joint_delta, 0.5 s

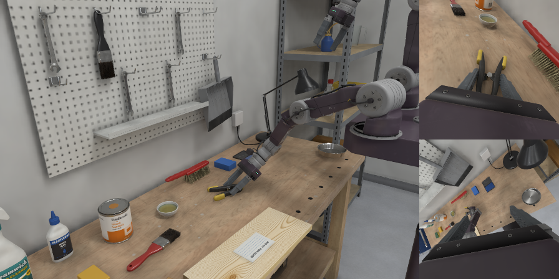R joints 12 -11 92 15 79 -172, 377 -190 597, 39 17 -91, -29 -91 -29, 110. L joints -16 103 45 -77 50 -41, 582 245 19, 40 67 -63, 87 -50 1, 58. Torso joints 889. Camera -130 1231 710, 60 -72 -35, -78 -63 -3

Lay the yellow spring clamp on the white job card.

R501499501500500500500 L505369696441486584490
